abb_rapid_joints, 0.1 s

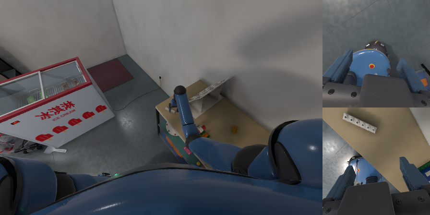R joints -5 19 89 0 -108 5, 543 -180 990, -1 -1 -100, -1 -100 1, 94. L joints 80 0 47 0 -47 0, 121 452 651, 0 0 -100, 98 -18 0, 94. Torso joints 819. Base. Camera 100 -8 1732, 54 -6 -84, -11 -99 0
T_ROB_R: MoveAbsJ [-4.5,18.8,88.9,-0.4,-108.0,4.9], vmax, fine, tool0;
T_ROB_R: g_MoveTo 93.6;
T_ROB_L: MoveAbsJ [80.2,-0.2,46.7,0.0,-46.5,-0.3], vmax, fine, tool0;
T_ROB_L: g_MoveTo 94.0;
Set_torso [819.3];
Set_base [0.0,0.0,0.0];

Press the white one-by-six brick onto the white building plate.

T_ROB_R: MoveAbsJ [-5.1,21.6,80.9,-0.3,-102.9,14.1], vmax, fine, tool0;
T_ROB_L: MoveAbsJ [80.2,-0.3,46.8,0.0,-46.6,-0.3], vmax, fine, tool0;
Set_base [0.1,0.1,0.0];
